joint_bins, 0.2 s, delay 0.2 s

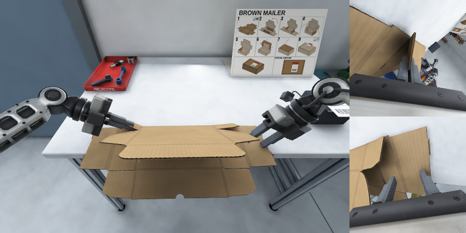R joints 93 70 -110 106 -67 59 -156, 403 -253 831, 0 47 -88, 2 -88 -47, 55. L joints 39 52 -46 92 118 -66 48, 448 146 850, 1 -87 -49, 53 -41 74, 3. Torso joints 345. Base. Head 0 45. Camera 121 0 1220, 70 0 -71, 0 -100 0

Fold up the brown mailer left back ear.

128 128 128 128 128 128 128 129 127 129 129 130 127 129 127 1 128 128 128 128 128 128
